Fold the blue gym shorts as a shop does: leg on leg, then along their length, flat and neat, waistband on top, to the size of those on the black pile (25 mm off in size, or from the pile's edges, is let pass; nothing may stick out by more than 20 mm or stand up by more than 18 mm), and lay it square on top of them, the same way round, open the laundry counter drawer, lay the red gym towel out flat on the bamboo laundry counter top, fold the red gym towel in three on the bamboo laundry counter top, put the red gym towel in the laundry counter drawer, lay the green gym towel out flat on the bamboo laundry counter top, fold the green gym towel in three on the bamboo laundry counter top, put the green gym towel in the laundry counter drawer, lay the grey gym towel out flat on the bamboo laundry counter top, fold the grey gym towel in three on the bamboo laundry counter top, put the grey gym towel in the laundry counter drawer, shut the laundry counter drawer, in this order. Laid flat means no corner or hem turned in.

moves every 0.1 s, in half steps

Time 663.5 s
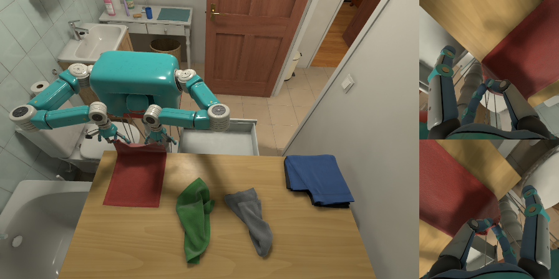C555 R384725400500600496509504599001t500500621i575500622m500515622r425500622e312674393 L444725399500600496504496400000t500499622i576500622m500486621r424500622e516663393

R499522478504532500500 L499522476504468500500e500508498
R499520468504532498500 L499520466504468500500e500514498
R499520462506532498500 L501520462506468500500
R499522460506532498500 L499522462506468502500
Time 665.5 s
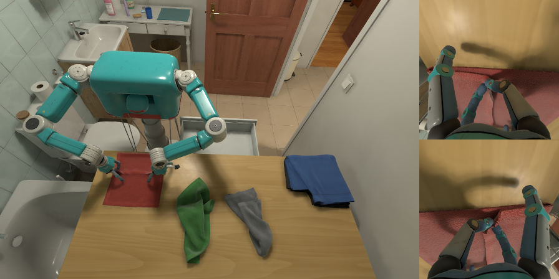C555 R384752373513599512571483568001t500501621i575500622m500514622r425500622e310693397 L443752371488598513568518429000t500499621i576500622m500487621r424500622e515683392

L500498502500500500500
L500496500
R498498500 L502498498
R498498496 L502498496
R498500494 L502498494
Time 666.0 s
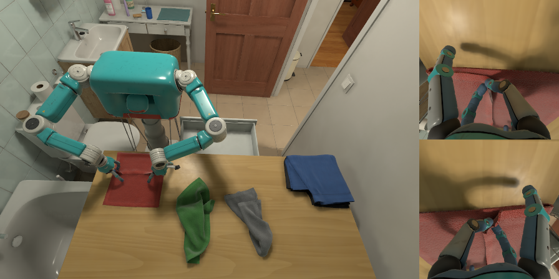C555 R383752372513599512571483568001t500501621i575500622m500514622r425500622e310693397 L443753370488598513568518428000t500499621i576500622m500487621r424500622e515683392

R500500496 L502498494
hold
hold
hold
Rt500515488i502500499m500474482r498500499 Lt500485488i502500499m500523485r498500499
